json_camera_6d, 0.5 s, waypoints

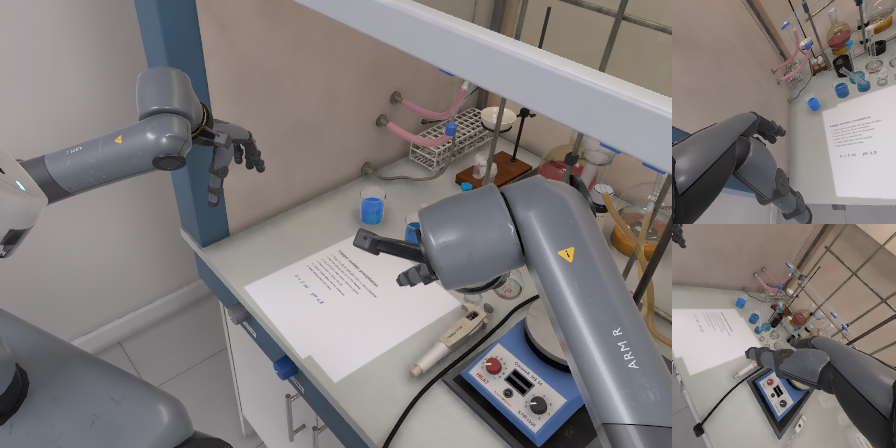R 138 99 670, -1 77 63, 46 -56 69, 65, tips 82 53 104, 32 132 108, 6 136 115, -20 127 112. L -170 -73 970, 0 78 63, -46 56 -69, 96, tips 17 13 122, 29 -106 124, 6 -107 125, -18 -107 121. Camera 799, 1 -77 -63
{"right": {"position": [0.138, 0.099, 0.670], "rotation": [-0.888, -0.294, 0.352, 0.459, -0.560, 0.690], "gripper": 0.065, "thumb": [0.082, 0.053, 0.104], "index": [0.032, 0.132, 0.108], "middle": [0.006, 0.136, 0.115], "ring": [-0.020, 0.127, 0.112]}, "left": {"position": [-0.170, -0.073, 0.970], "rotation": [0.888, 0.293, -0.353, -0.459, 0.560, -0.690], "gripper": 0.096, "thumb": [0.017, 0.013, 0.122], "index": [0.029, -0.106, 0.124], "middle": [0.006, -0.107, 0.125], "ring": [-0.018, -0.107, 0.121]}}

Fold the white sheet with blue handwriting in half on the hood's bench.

{"right": {"position": [0.138, 0.099, 0.669], "rotation": [-0.888, -0.294, 0.353, 0.459, -0.560, 0.690], "gripper": 0.026, "thumb": [0.058, 0.103, 0.074], "index": [0.033, 0.141, 0.098], "middle": [0.006, 0.152, 0.102], "ring": [-0.022, 0.144, 0.097]}, "left": {"position": [-0.170, -0.073, 0.970], "rotation": [0.888, 0.293, -0.353, -0.459, 0.560, -0.690], "gripper": 0.096, "thumb": [0.017, 0.013, 0.122], "index": [0.029, -0.106, 0.123], "middle": [0.006, -0.107, 0.125], "ring": [-0.018, -0.107, 0.121]}}
